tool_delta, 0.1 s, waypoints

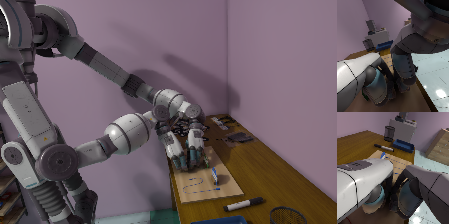R 23 526 903, 27 96 13, 12 10 -99, 0, tips 23 48 134, 28 68 136, 9 56 79. L 48 526 904, -27 94 -22, -21 16 96, 0, tips 22 -50 133, 28 -66 137, 8 -56 79. Base. Camera 535, -2 28 96, 100 8 0

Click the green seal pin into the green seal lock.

R501500501t502510495i501492495m500500500 L500500501499501502500t502508501i499491499m500503511 B500500500
